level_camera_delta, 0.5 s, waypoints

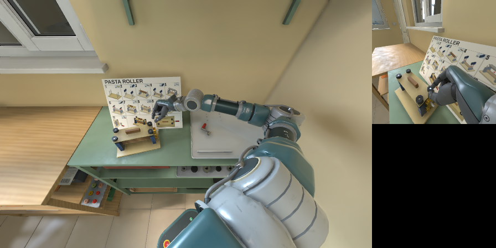R -151 448 407, -57 76 -31, -62 -15 77, 1, tips 15 36 125, 15 60 127, 6 44 74, -10 40 66, -22 39 60. Base. Head -39 50. Camera 620, 0 77 64, 100 0 0

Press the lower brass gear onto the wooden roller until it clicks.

R517618496468549524501t500500500i499500500m500500501r500501500l500500500 B500500500
